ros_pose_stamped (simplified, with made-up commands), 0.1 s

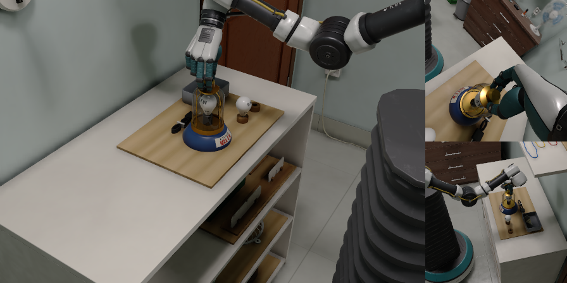R 529 -312 183, 0 0 -100, 13 99 0, 28, tips 15 24 125, 24 66 126, 6 66 126, -10 40 66, -21 39 59. Base. Camera 326 796 803, 13 -80 -58, -98 -19 3
pose: {position: {x: 0.5285, y: -0.3118, z: 0.1825}, orientation: {x: -0.067, y: -0.998, z: 0.002, w: 0.000}}
gripper: {position: 0.0278}
thumb: {thumb_x: 0.0145, thumb_y: 0.0235, thumb_z: 0.1245}
index: {index_x: 0.0241, index_y: 0.0664, index_z: 0.1258}
middle: {middle_x: 0.0063, middle_y: 0.0662, middle_z: 0.1257}
ring: {ring_x: -0.0096, ring_y: 0.0404, ring_z: 0.0656}
little: {little_x: -0.0215, little_y: 0.0388, little_z: 0.0594}
base: {forward: 0.0000, left: 0.0000, turn_left: 0.000}

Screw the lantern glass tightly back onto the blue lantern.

pose: {position: {x: 0.5285, y: -0.3122, z: 0.1816}, orientation: {x: -0.108, y: -0.994, z: 0.001, w: 0.001}}
gripper: {position: 0.0120}
thumb: {thumb_x: 0.0160, thumb_y: 0.0356, thumb_z: 0.1220}
index: {index_x: 0.0230, index_y: 0.0616, index_z: 0.1243}
middle: {middle_x: 0.0063, middle_y: 0.0627, middle_z: 0.1237}
ring: {ring_x: -0.0096, ring_y: 0.0404, ring_z: 0.0642}
little: {little_x: -0.0209, little_y: 0.0393, little_z: 0.0584}
